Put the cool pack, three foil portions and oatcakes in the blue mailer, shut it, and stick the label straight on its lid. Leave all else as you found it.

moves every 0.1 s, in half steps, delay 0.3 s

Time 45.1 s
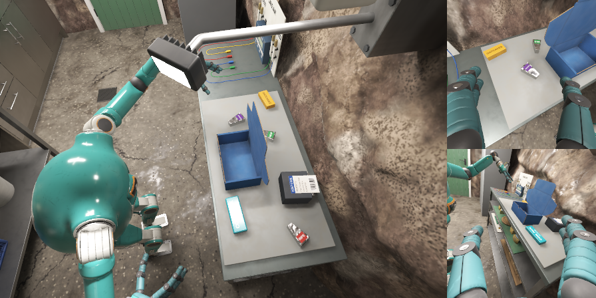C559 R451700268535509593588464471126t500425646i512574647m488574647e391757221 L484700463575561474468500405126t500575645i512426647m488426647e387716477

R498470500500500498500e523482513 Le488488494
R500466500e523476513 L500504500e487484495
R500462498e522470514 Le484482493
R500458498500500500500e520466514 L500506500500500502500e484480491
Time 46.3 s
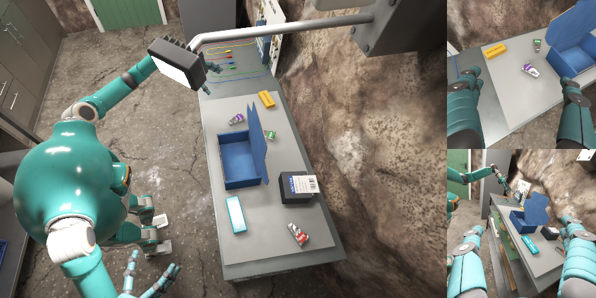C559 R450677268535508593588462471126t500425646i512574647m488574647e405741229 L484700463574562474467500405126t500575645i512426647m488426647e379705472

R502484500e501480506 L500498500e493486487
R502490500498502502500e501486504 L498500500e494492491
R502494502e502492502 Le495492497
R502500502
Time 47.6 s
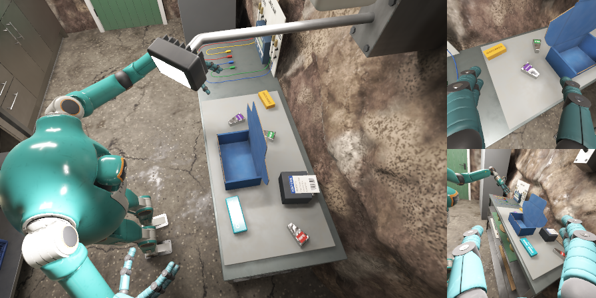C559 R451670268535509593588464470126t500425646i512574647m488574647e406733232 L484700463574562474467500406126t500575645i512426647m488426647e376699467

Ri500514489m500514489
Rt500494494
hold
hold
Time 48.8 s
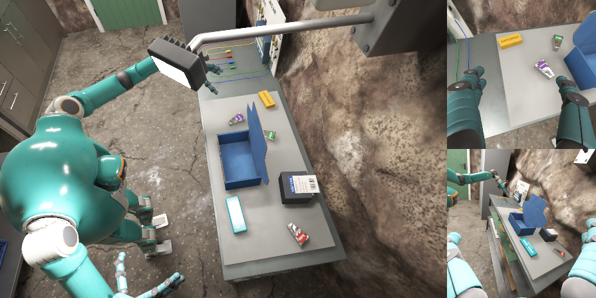C559 R451670268535509593588464470126t500399626i512601630m488601630e406733232 L488708470574567491488499401121t500569648i512430648m488430648e377699466

L526554543502454516500
L523548540501458514500
L519538530502468510500
L513524520502480508500
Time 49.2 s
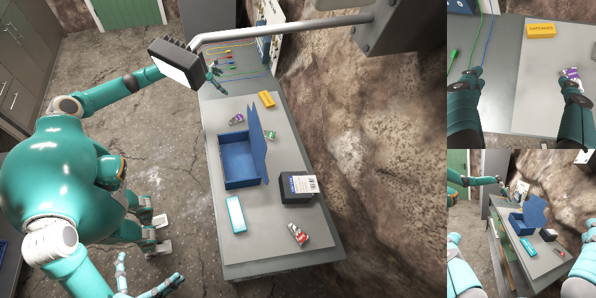C559 R451670268535509593588464470126t500399626i512601630m488601630e406733232 L495721481562576519527501404126t500573646i512428647m488428647e386700462

L506512509501490504500
hold
hold
hold
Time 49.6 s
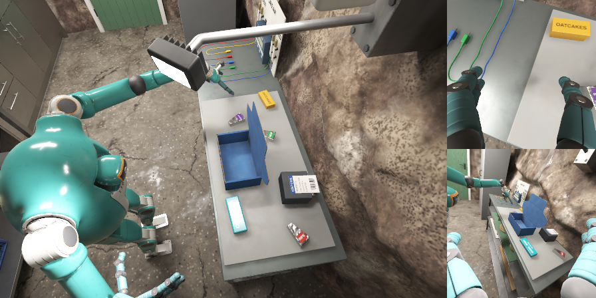C559 R451670268535509593588464470126t500399626i512601630m488601630e406733232 L498729487552580531546505411126t500573646i512428647m488428647e395697457

B504500498
B516499491
B531498481
B545497473
B552496469
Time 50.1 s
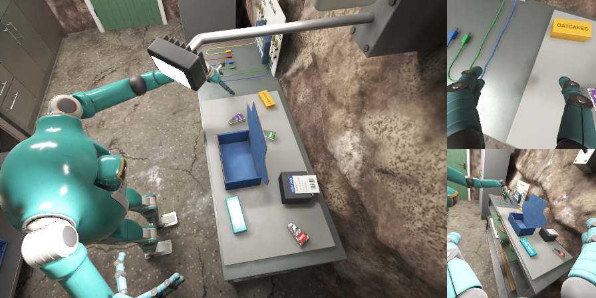C559 R451670268535509593588463470126t500399626i512601630m488601630e406733232 L498729487552580532546505412126t500573646i512428647m488428647e396697456

L504502501 B552496470
B544496474
R493498497 B532497481
B515499491
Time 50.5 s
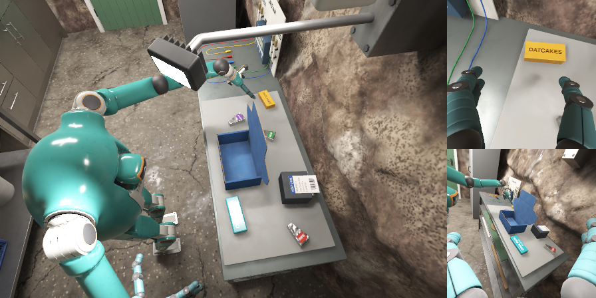C559 R463670265542509590586464464126t500399626i512601630m488601630e415733232 L526729481554580528540505408126t500573646i512428647m488428647e421697457

hold
hold
hold
hold
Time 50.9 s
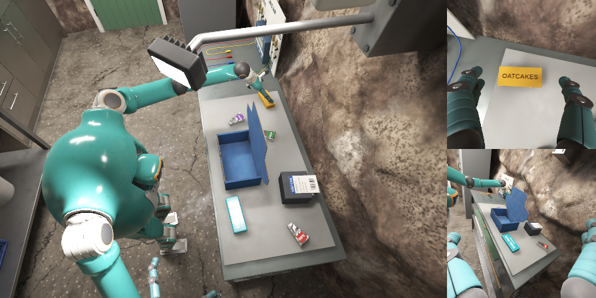C559 R474670262547509588584464459126t500399626i512601630m488601630e424733232 L549729473555580525535505406126t500573646i512428647m488428647e443697456

hold
hold
hold
hold
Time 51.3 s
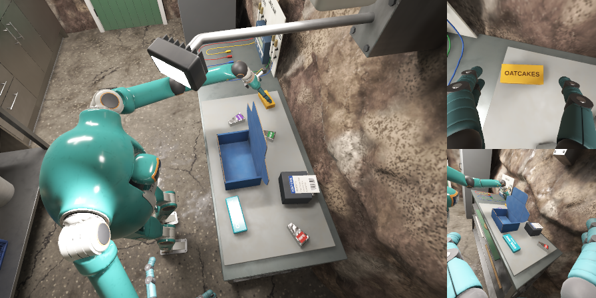C559 R472670262547509588584464459126t500399626i512601630m488601630e423733232 L547729474555580525535505406126t500573646i512428647m488428647e442697456

hold
R522512499495506507500t500502502i500497502m500497502e475492481 L505516503
R545524500491514516500t500505505i500494504m500494504e465484471 L506528507
R568538501490522527500 L503522503
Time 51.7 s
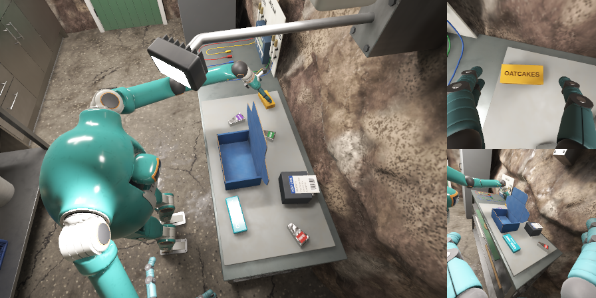C559 R472670262547509588584464459126t500399626i512601630m488601630e423733232 L547729474555580525535505406126t500573646i512428647m488428647e442697456

R587546503487528534500t500504504i500494503m500494503
R596556509484532537500t500505504i500496502m500496502 L500504500
R596562517482534537500t500507504i500495503m500495503
R595566528482534537500t500503502i500499500m500499500
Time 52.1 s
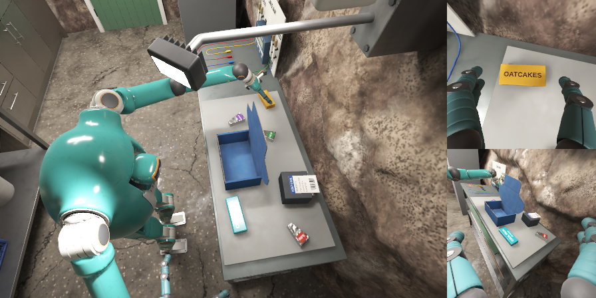C559 R483676262554522581583473452126t500403630i512596633m488596633e419730228 L548732475555580525535505406126t500573646i512428647m488428647e442698455

R588568537482534537500t500506504i500494504m500494504
R581570549482534539500t500498500i500500499m500500499e557460491
R573572561482534539500e575460504
R556570575482534539500e584464516
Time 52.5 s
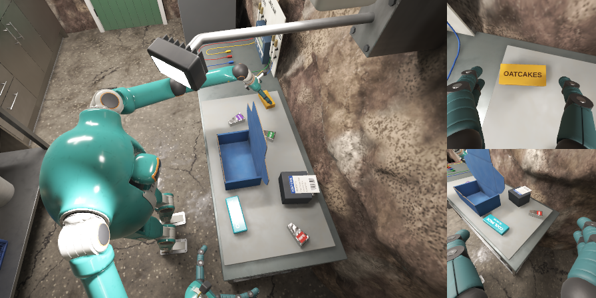C559 R502688266561545565577487437126t500409634i512591635m488591635e423723223 L548732475555580525535505406126t500573646i512428647m488428647e442698455

R536568586482534539500t500499499i500502499m500502499e591468532
R516564597482534537500e595474550 L500500500
R499560603482532537500e595460550
R479552607483530535500e592438545
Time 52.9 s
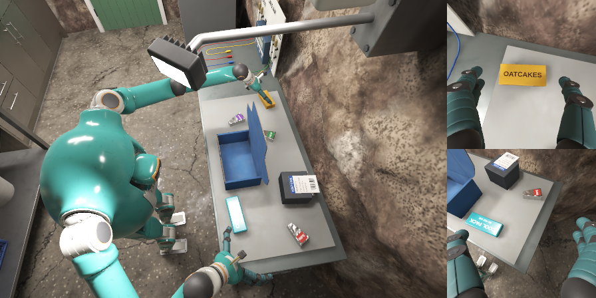C559 R518706280556572540559499420126t500407634i512590635m488590635e438715223 L548732475555580525535505406126t500573646i512428647m488428647e442698455

R464546603485530534500e587432548
R452538597487526532500e581438559
R450532587488522527500e568450565
R457524565491518523500e549462552
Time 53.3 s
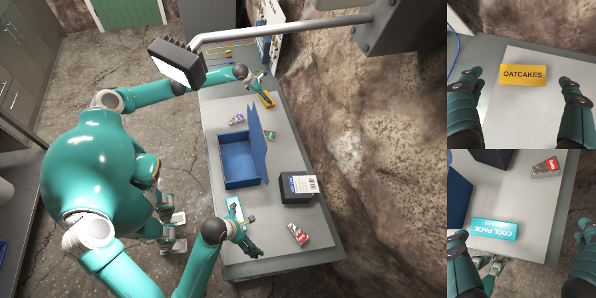C559 R517718299543588521542501409126t500407633i512592634m488592634e458706233 L548733475555580525535505406126t500573646i512428647m488428647e442698455

R471514544495512515500e531472538
R484508522498506509500e514486517
hold
hold
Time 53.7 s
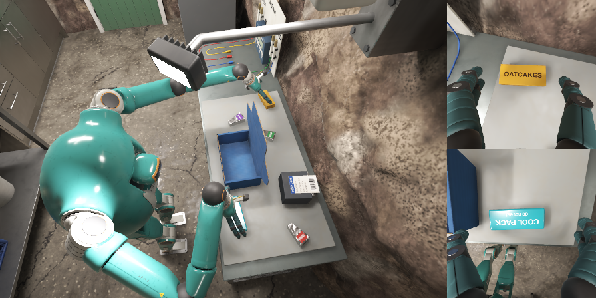C559 R506725318526596505524498403126t500407633i512592634m488592634e472694246 L548732475555580525535505406126t500573646i512428647m488428647e442698455

hold
L511518504
L520534506500502500500
L520538506
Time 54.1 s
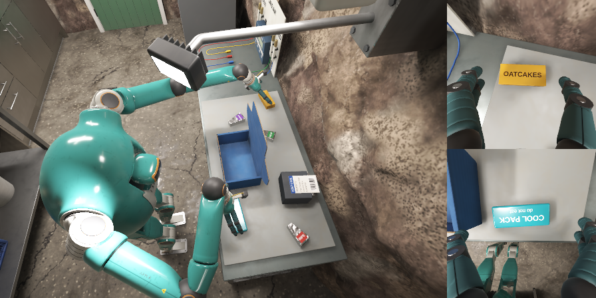C559 R505726320524597504523498403126t500407633i512592634m488592634e474692249 L548732475555580525535505406126t500573646i512428647m488428647e442698455

L515532505
L512532506
L509530504500500500500t500496500i500504500m500504500
L509528502t500488500i500511500m500511500
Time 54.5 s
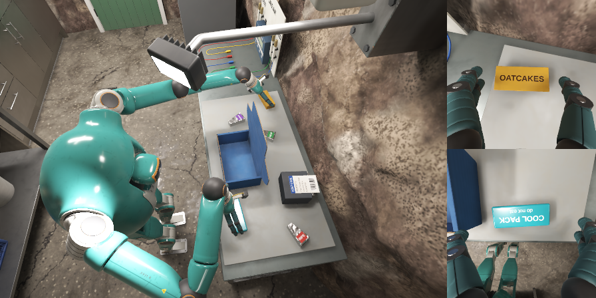C559 R505726320524597504523499403126t500407633i512592634m488592634e474692248 L551738475555580524534505406126t500573646i512428647m488428647e445698452

L507526505t500488500i500511500m500511500
L505516503t500490499i500510499m500510499
Lt500497501i500501500m500501500
L500502500t500502502
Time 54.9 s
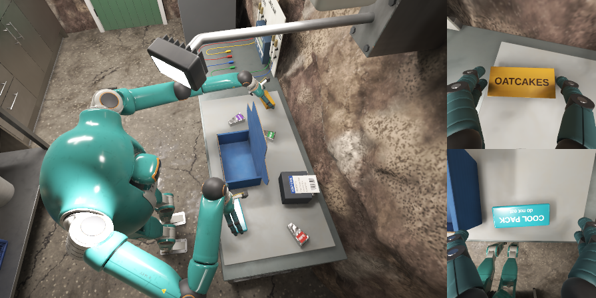C559 R505726320524597504523499403126t500407633i512592634m488592634e474692248 L553745476555580524534505406113t500566646i512435647m488435647e447698448

Lt500498503i500503502m500502502
Lt500495502i500506502m500505502
Lt500491501i500508501m500508501
L496490499
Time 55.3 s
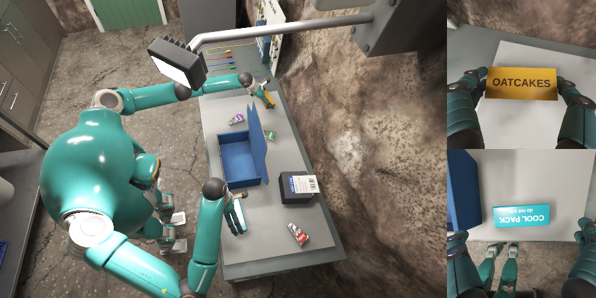C559 R505726320524597504523499403126t500407633i512592634m488592634e474692248 L554747477555580524534505406109t500564646i512437647m488438647e448698447

L489470496
L478454495
L465452492
L446454488e449520546
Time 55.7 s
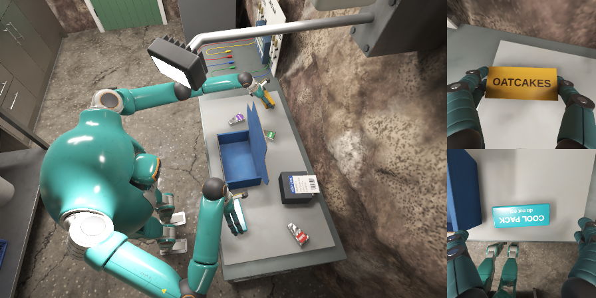C559 R505726320524597504523499403126t500407633i512592634m488592634e474693248 L553745476555580524534505406105t500562647i512440647m488440648e448698448

L422456483500502500500e430526555
L406456474500504500500e421522557
L401454461500504500500e422514553
L403456444500506502500e432508542
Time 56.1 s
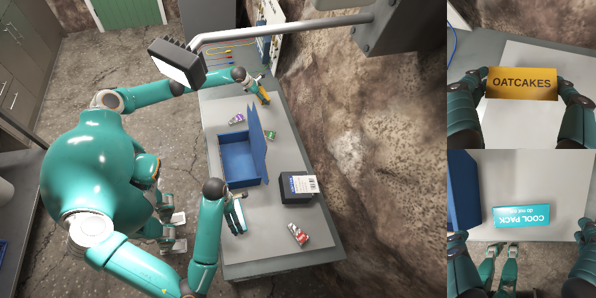C559 R505726320524597504523499403126t500407633i512592634m488592634e474692248 L544735474555580524534505406105t500562647i512440647m488440647e440700456

L410460430498506502500e447504530
L424458419498506500500e467502518
L436468406498506502500e489504505
L449472395500508502500e508506492
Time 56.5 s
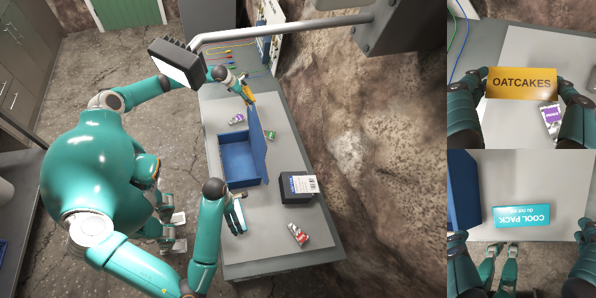C559 R505726320524597504523499403126t500407633i512592634m488592634e474693248 L523726464556579523531505405105t500562647i512440647m488440647e423704467

L460474388500508502500e526494488
L475482383498506500500e541476489
L489490379498506500500e556464483
L503494380498508500500e568454474
